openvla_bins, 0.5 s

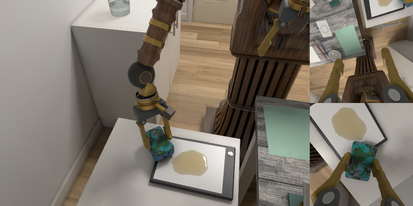R 8 107 750, 21 87 44, -89 36 -29, 54. L 324 -124 616, 5 70 71, -97 -15 21, 100. Camera 1407, -5 -70 -71

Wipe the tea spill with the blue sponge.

140 134 130 135 125 130 137 128 128 128 128 128 128 255
